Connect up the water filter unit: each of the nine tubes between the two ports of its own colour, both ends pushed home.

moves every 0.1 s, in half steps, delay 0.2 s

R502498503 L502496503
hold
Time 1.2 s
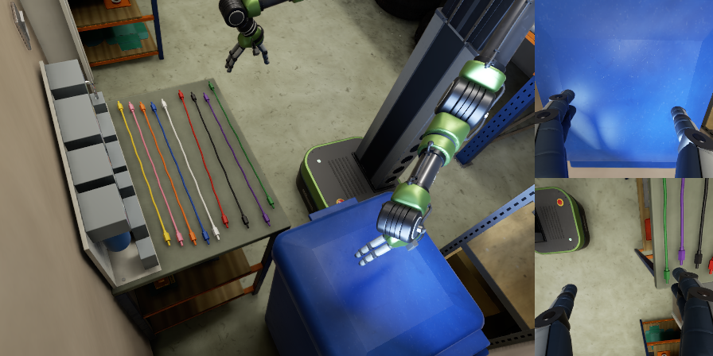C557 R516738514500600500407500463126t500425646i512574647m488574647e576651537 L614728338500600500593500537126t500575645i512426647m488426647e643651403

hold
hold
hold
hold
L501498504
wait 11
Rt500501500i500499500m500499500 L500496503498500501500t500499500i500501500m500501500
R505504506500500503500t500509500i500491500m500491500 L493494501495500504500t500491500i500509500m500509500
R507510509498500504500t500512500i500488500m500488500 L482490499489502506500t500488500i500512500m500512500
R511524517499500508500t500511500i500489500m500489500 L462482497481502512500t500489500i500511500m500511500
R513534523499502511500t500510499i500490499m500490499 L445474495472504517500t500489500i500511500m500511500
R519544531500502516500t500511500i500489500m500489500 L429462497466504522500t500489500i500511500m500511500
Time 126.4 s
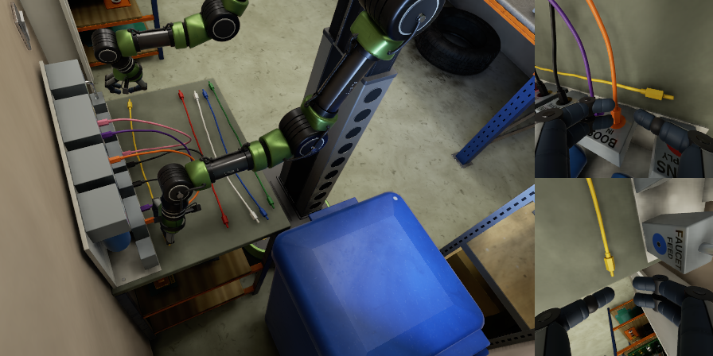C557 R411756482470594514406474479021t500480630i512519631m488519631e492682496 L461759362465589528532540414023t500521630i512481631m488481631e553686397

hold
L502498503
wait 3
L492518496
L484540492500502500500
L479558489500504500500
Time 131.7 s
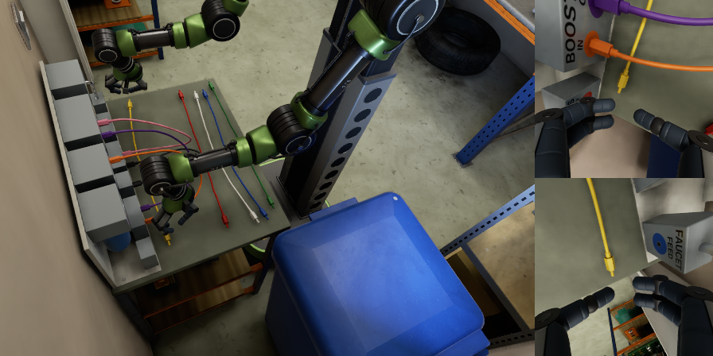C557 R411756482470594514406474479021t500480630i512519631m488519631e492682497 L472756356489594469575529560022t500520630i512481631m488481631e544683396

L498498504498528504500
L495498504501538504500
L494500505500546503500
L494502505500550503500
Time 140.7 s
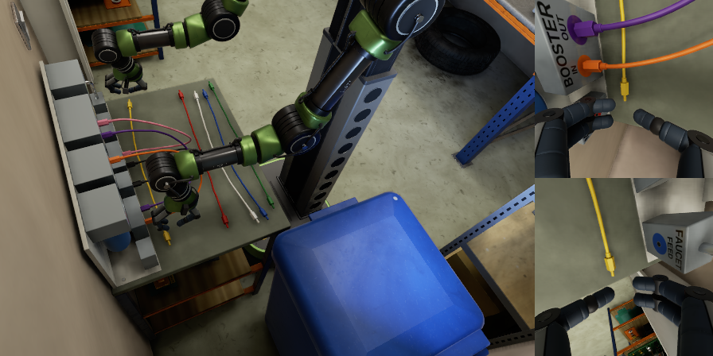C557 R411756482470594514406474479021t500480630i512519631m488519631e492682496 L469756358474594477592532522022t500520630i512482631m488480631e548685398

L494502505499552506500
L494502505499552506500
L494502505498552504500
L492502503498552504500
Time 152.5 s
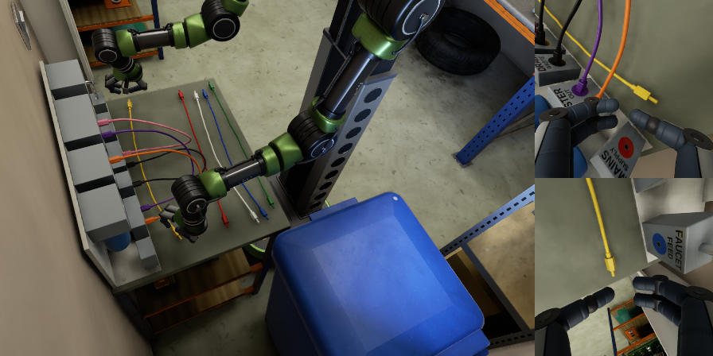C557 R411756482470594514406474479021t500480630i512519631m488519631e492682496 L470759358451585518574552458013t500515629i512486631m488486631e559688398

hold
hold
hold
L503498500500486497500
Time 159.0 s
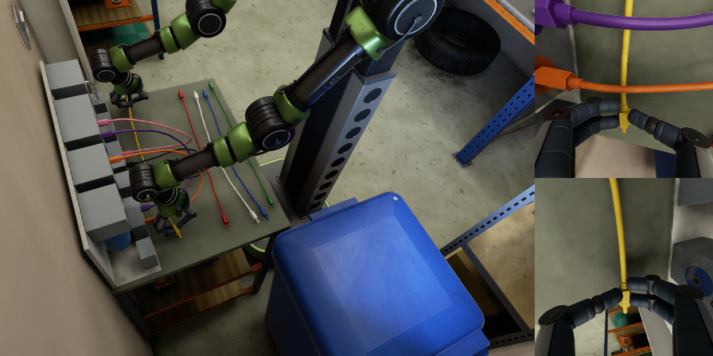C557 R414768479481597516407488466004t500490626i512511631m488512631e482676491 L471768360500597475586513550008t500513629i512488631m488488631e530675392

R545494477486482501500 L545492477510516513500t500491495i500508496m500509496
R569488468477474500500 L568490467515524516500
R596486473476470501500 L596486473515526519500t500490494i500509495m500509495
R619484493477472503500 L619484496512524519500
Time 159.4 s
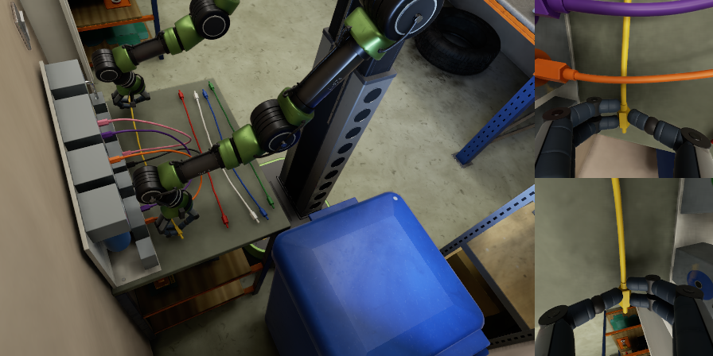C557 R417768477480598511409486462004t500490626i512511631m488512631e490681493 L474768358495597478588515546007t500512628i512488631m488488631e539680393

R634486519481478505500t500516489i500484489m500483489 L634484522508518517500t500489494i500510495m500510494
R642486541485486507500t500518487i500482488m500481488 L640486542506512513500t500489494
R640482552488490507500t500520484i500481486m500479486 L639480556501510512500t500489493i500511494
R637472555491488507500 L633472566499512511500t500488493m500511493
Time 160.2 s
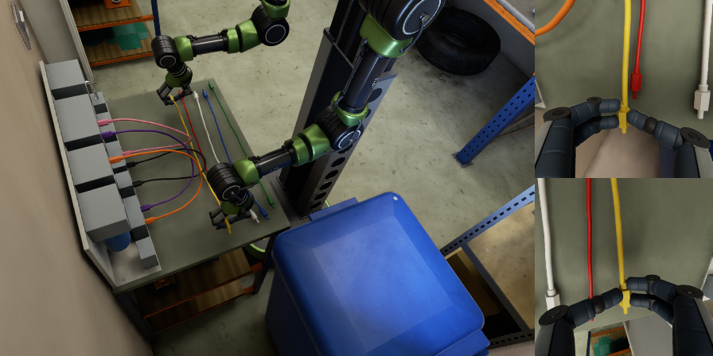C557 R456761483474596488421472446004t500490626i512511631m488513631e539691512 L512761368475596487592528528006t500511627i512488631m488488631e586691414

R532406502495454519500 L510400551485546520500t500487491i500513492m500513492
R526416500494454518500 L500404556485546520500
R520434500493452513500 L489412567486546518500t500486491i500514492m500514491
R514452499493452511500t500519486i500482488m500480487 L478422579489546519500m500515491
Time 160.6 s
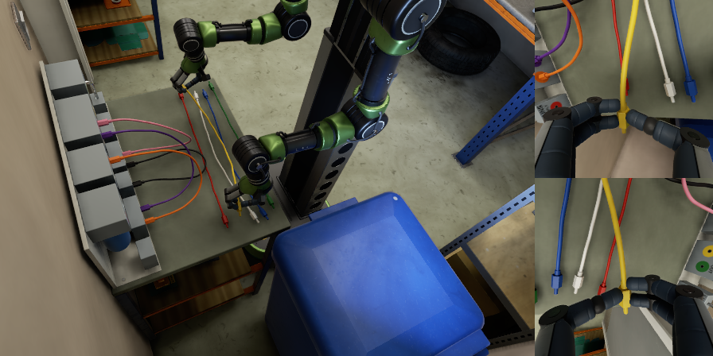C557 R463746484468592478440462430004t500491626i512511631m488513631e551688518 L516745376461591487592539503005t500511627i512488631m488488631e600688419

R507470499494450505500t500516489i500484490m500483489 L467430587489546519500t500486491i500514491
R504482499494450502500t500514491i500486491m500484491 L459436596491546517500i500515491
R499490498493448501500 L454440600492546519500t500485490m500516490
R498494497492448499500 L451442600492548519500i500515490
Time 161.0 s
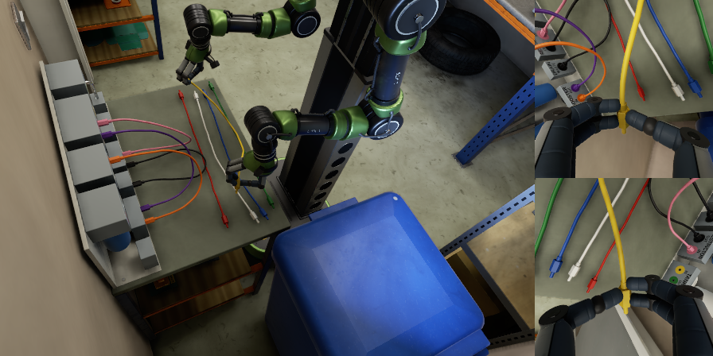C557 R466738484471589466462457418004t500490626i512511631m488513631e556687518 L512732388450586492585547478005t500510626i512488631m488488631e608686416

R492498493492448499500 L443442599495548519500t500484489i500516490
R486504486492448499500 L433442599495546519500m500517489
R476514476490450497500 L417442596494544518500t500485490i500515490m500516490
R466522466491452495500 L404446591492544516500t500486491i500515491
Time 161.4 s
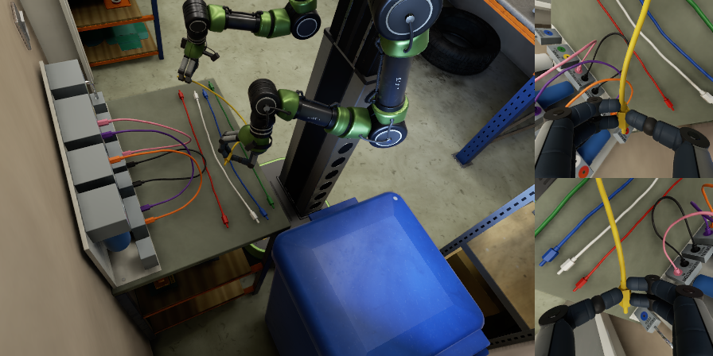C557 R465737483483588455487453413004t500490626i512511631m488513631e555688516 L503723404441581502571554455005t500510626i512488631m488488631e607687409

R454532457491456495500 L390450584491540512500
R444538448491460495500 L381454576492538509500
R439544441491462492500 L375456571491534505500
R435548437491464492500t500516489i500484490m500482489 L371458566490532503500
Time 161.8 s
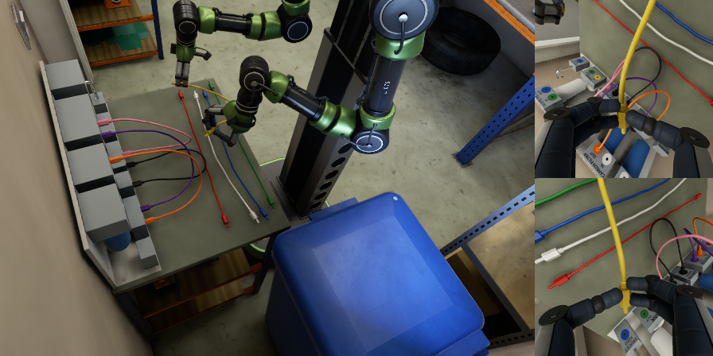C557 R460741477498585448508448415004t500490626i512511631m488513631e544690513 L487714418436576513554556438005t500510626i512488631m488488631e591690408

R434550435491466492500t500518486i500482488m500481487 L368462558487530500500
R431550432492468493500t500520484i500481486m500479485 L366468552483528495500
R433548431492472496500 L366478540481526489500
R433546428493476498500i500482487m500479486 L367488525478524482500
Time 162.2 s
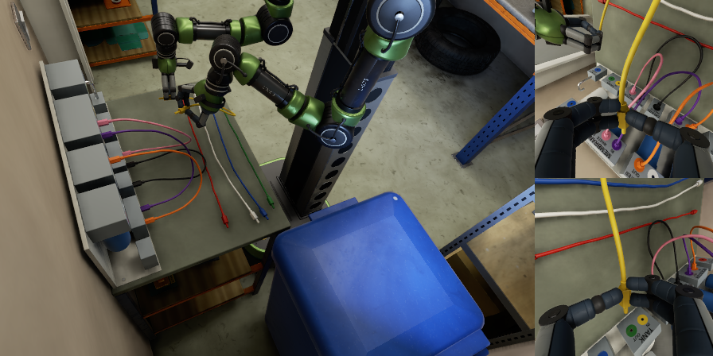C557 R450749467513582445522443421004t500490626i512511631m488513631e527691508 L466708429439576520541552426005t500510626i512488631m488488631e567690413

R436544431494480502500 L375500509477520477500t500485490i500516490
R440538433495486504500 L384510495475516471500t500483487i500517488m500518488
R447532440497490505500 L399518485475514469500t500481485i500519487m500520486
R456526448497494505500 L414520478477512467500t500480484i500520486m500521486
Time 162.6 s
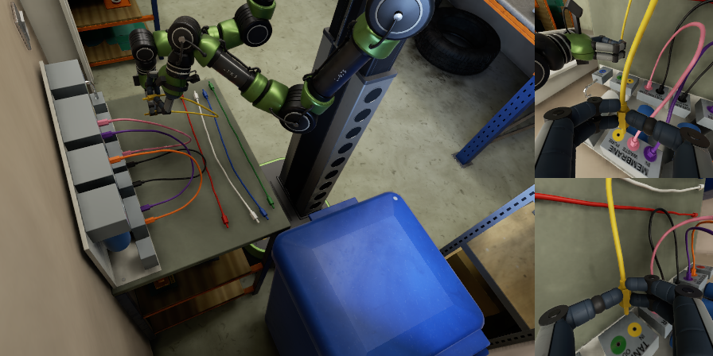C557 R439757456522580444532440427004t500490626i512510630m488513631e512689502 L445707433449584517536539415005t500510626i512488631m488488631e543683419

R465520456 L431520478480510465500
R473516465498498504500 L446518479483506465500
R480510475t500519485i500483488 L462512484486504466500
R488506481500498503500t500516489i500485491m500482489 L476508489488504469500
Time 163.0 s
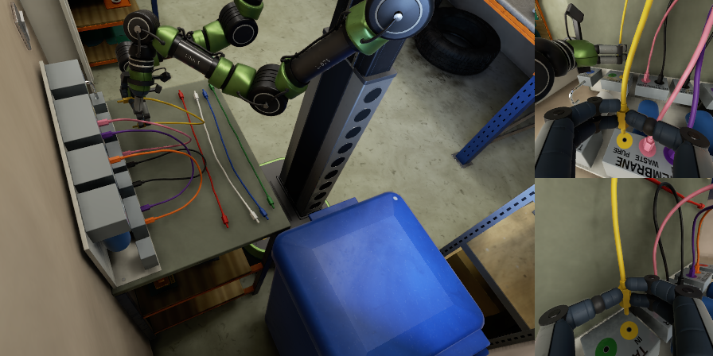C557 R432761447522579443536439429004t500490626i512510630m488513631e504687498 L431711429467594509536521409005t500510626i512489631m488488631e524672422

R494504489t500514491i500487492m500484490 L487502493491502476500t500481486i500519488m500520487
R498500494500500503500 Lt500484489i500516490m500517489
L500498497498500494500t500486491i500514491m500515490
hold
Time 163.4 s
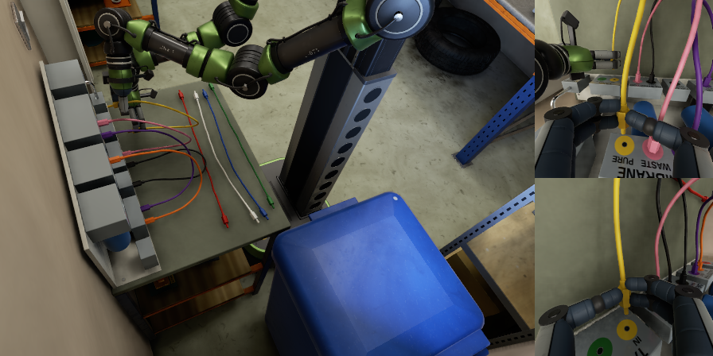C557 R429763444522580443537440430004t500490626i512510630m488512631e501686496 L427713428484599504536509407005t500510626i512489631m488488631e514663424

hold
hold
hold
hold
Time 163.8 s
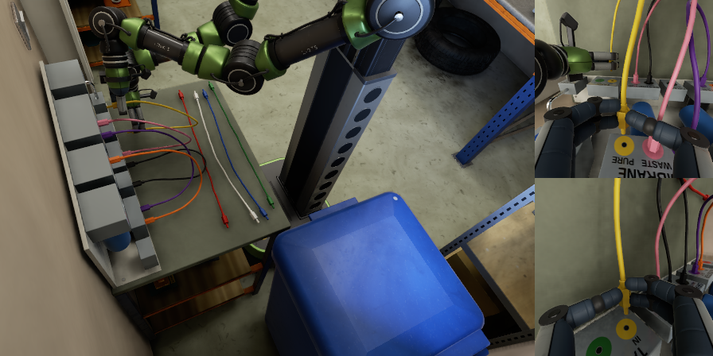C557 R429763444521580443538440430004t500490626i512510630m488512631e501686496 L427713427485599503536508407005t500510626i512489631m488488631e513662424

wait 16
R489498493502498496500 L491500492496500498500
R474496487504498492500 L479500486492500496500
R461496483504496489500 L467500480489500496500
R458496482506496488500 L464500480488500497500
R466498483 L471502482490498497500
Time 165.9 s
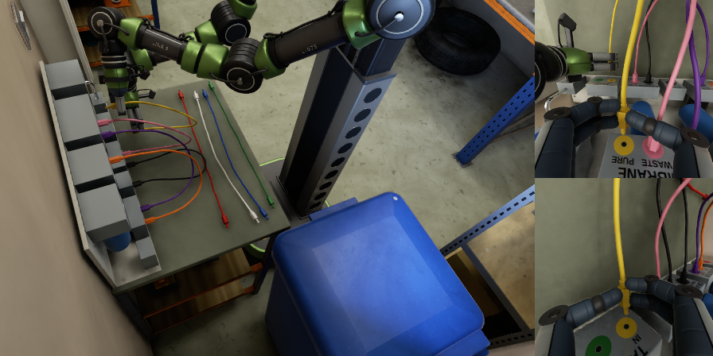C557 R427762443523580444537440429004t500490626i512510630m488512631e495683494 L425713426487599501536506407005t500510626i512489631m488488631e510658425

R478500485 L479504486
R487500487 L486502488
R490498490 L490498490498500501500
hold
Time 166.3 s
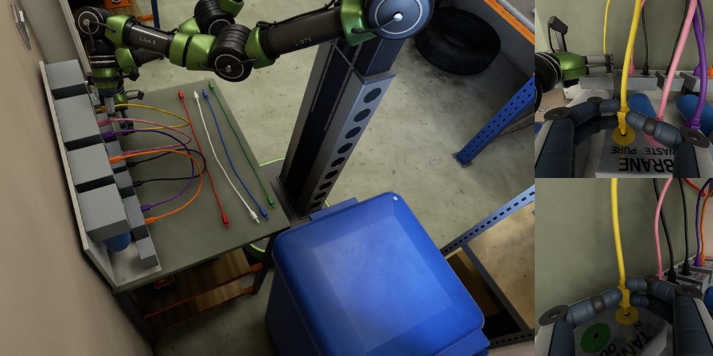C557 R421763441528579446535439429004t500490626i512510630m488512631e487679490 L419714423488599496537500407005t500510626i512489631m488488631e504652425

R495498497 L498498497
Rt500517488i500485490m500482489 Lt500485490i500515490m500516490
Rt500519486i500483489m500481487 Lt500483488i500517489m500518488
Rt500521483i500482487m500479485 Lt500481485i500519487m500520486
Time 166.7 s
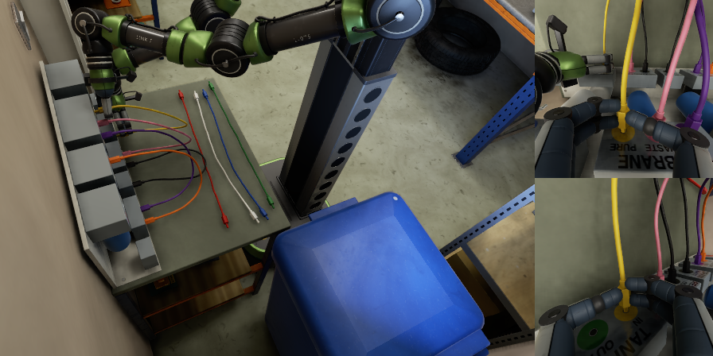C557 R420763440528580446535439429004t500490626i512510630m488512631e485677489 L418714423488599495537500407005t500510626i512489631m488488631e503650425

Lt500480484i500520486m500521486
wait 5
R495496497 L496496495
R489494493 L491496492
R485494491 L489496489
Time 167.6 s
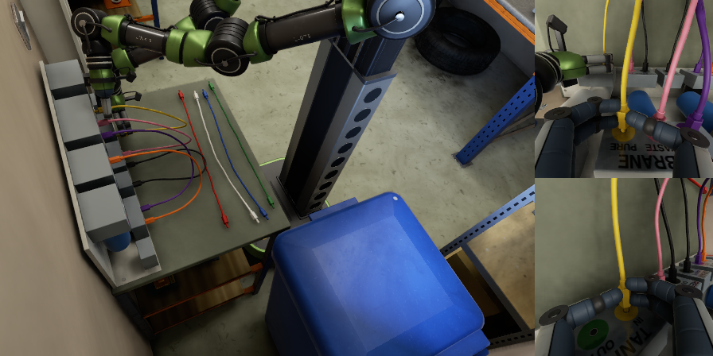C557 R420763440528580446535439429003t500490626i512510630m488512631e485677489 L418714423488599495537500407005t500510626i512489631m488488631e503649425

R483494491 L487496490
R483494491 L487494490
R481492489 L484492487
R477492487 L480492485
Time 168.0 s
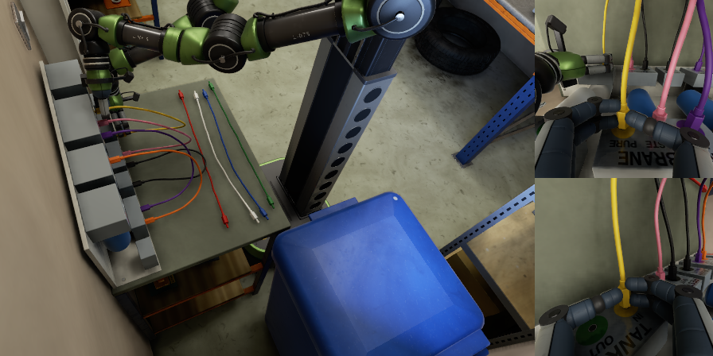C557 R419763439528580446535439429004t500490626i512510630m488512631e483676488 L417714422489599495537500407005t500510626i512489631m488488631e501646425

R474492487 L479492483
R476492489500502503500
R483492491
L486492488
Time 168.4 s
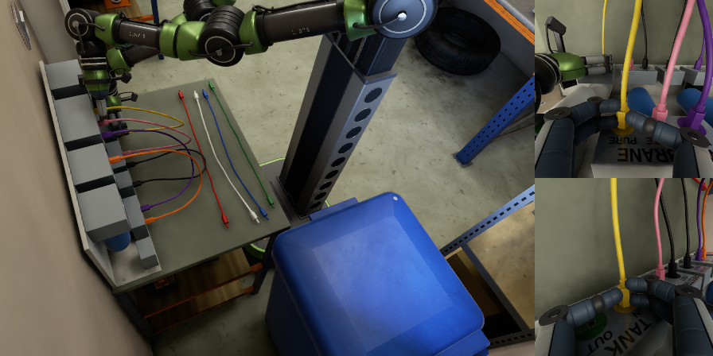C557 R418763439529579447535439428004t500490626i512510630m488512631e480673487 L416714421489599495537499407004t500510626i512489631m488488631e498643425

hold
hold
hold
R488494494 L490494490
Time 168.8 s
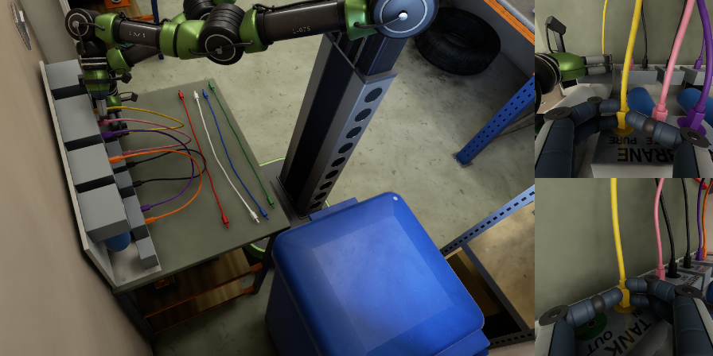C557 R418763439528580447535440428004t500490626i512510630m488512631e480673487 L416714421489599495536499407004t500510626i512489631m488488631e498642425

R493494495 L495494494
R499496498 L500496497
R504498499 L506496501
R506498501 L506496501
hold
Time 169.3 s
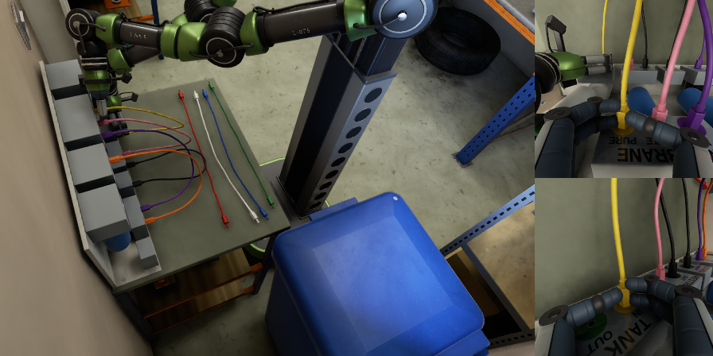C557 R418763439528580446535440428004t500490626i512510630m488512631e482675488 L416714421488599495537500407004t500510626i512489631m488488631e500645425

hold
hold
Rt500519484i500483488m500480486
Rt500517488i500485490m500482488
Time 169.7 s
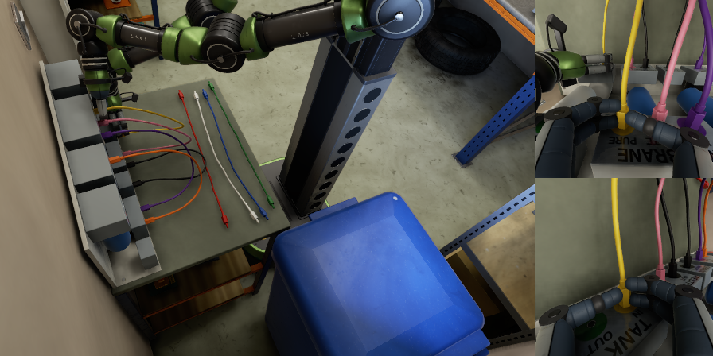C557 R418763439527580446535440428004t500490626i512510630m488512631e483676488 L416714421488599495537500407004t500510626i512489631m488488631e501647425

Rt500515490i500487492m500484490
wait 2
Rt500516489i500486491m500483489
Rt500517488 Lt500481485i500519487
Rt500512493i500490494m500487492 Lt500486490i500514490m500516489
Rt500501499i500499498m500497496 Lt500498499i500504497m500505496
Rt500493503i500506500m500503499 Lt500507504i500496500m500497499
Rt500492503i500507500m500504499 Lt500508504i500495500m500495499
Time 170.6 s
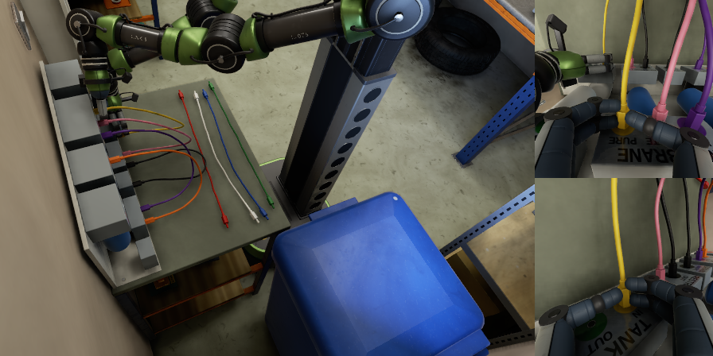C557 R418763439527580446535440428004t500490627i512510630m488512632e483676488 L416714421488599495537500407005t500510626i512489631m488488631e501647425

Rt500492503i500507501m500504499 Lt500508503i500494499m500495499
Ri500503501 Lt500506502i500497500m500497500
Rt500499500m500501500 Lt500501501m500499500
Lt500499500
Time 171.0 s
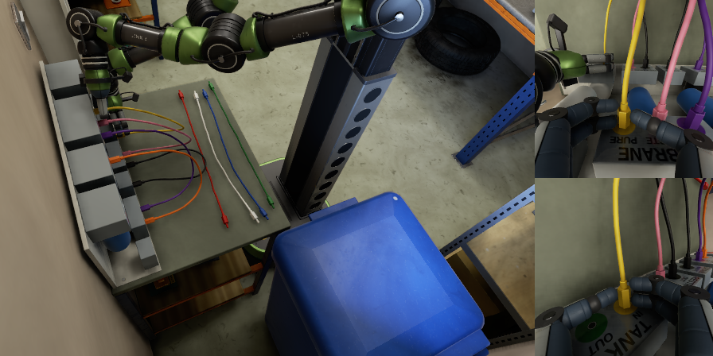C557 R418763439527580446535440428017t500482629i512516630m488516630e483676488 L416714422488599495537500407017t500518629i512484630m488484630e501647425

Rt500501500
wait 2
R503496500 L504496499
R502486509 L508486501502500506500
R505476519 L515472503504500512500
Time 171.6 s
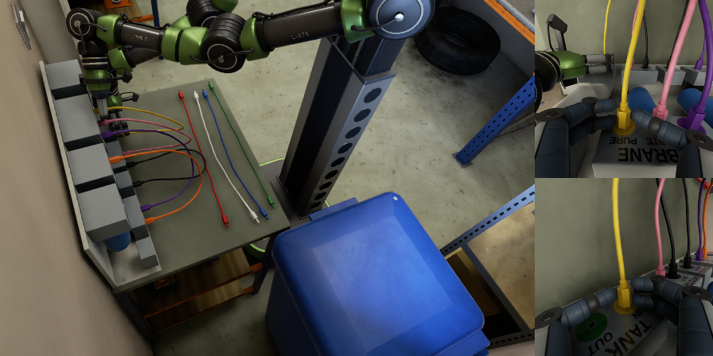C557 R418763439527580446535440428017t500482630i512517631m488517630e483676488 L416714422488599495537500407018t500518630i512483631m488483630e501647425

R516464536501504502500 L532460508506500521500
R531458549503510500500 L550454512507498528500
R540462555506520501500 L562460507510494535500
R545470557507530502500 L567470498512490541500
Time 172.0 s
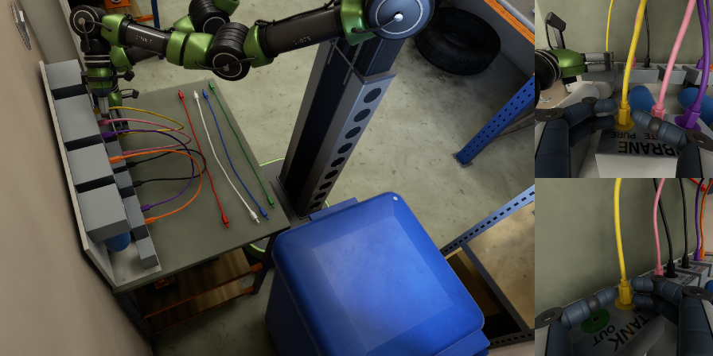C557 R418759442527580446534440428017t500482630i512517631m488517630e489680492 L418710422481598497537504407018t500518630i512483631m488483630e509658424

R542478556510538503500 L571476487516486543500
R540482555510542503500 L576480481518482542500
R539484553511542501500 L583480476519480541500
R539484553511542501500 L590478475519478541500
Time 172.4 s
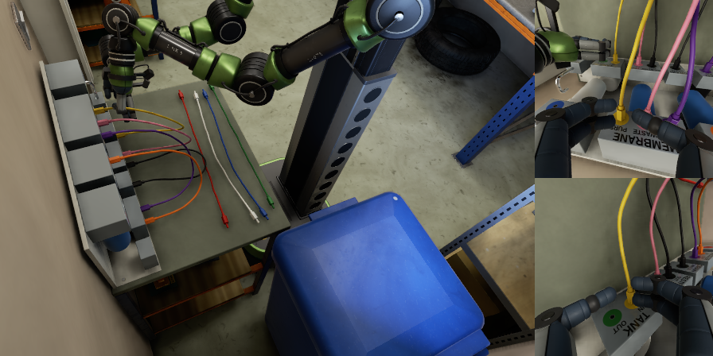C557 R425755452517582446523443421017t500482630i512517631m488517630e501686498 L427705423460592502539519410018t500518630i512483631m488483630e527675420

R539484553511542501500 L595476476521476540500
R541484552511542501500 L600474475521474540500
R541484552511544501500 L606476470521472537500
R541484552511544501500 L610480462520470535500
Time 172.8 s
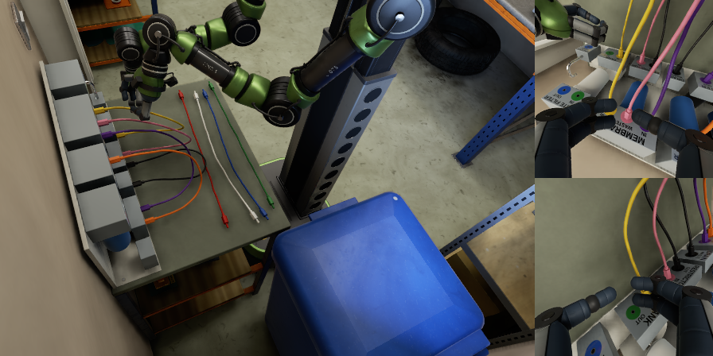C557 R430753460503586449504449414017t500482630i512517631m488517630e512689503 L441702419440580505544538418018t500518630i512483631m488483630e547685416

R539484553511544501500 L613490447518466526500
R539484553511542501500 L615500433518460519500
R539486553510542503500 L611514418515458509500
R538488552510542503500 L605524410513456500500
